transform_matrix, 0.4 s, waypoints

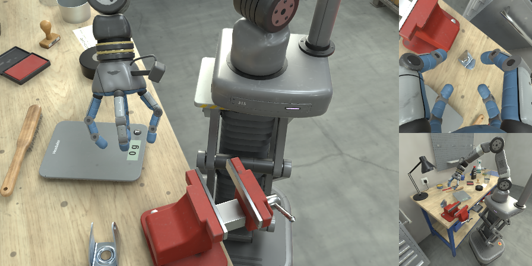R 399 -219 1123, 57 16 -80, 26 -96 -1, 63, tips 0 -41 123, 36 0 123, 0 36 123, -36 0 123. Camera 847 -53 1631, -68 -7 -73, -12 99 2
matrix: 0.776 0.265 0.573 0.399 0.208 -0.964 0.164 -0.219 0.595 -0.008 -0.803 1.123; gripper: 0.063; thumb: 0.000 -0.041 0.123; index: 0.036 0.000 0.123; middle: 0.000 0.036 0.123; ring: -0.036 0.000 0.123

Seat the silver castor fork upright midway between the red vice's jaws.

matrix: 0.894 0.163 0.418 0.444 0.149 -0.987 0.067 -0.255 0.423 0.002 -0.906 1.059; gripper: 0.033; thumb: 0.000 -0.022 0.119; index: 0.014 0.000 0.117; middle: 0.000 0.014 0.117; ring: -0.014 0.000 0.117
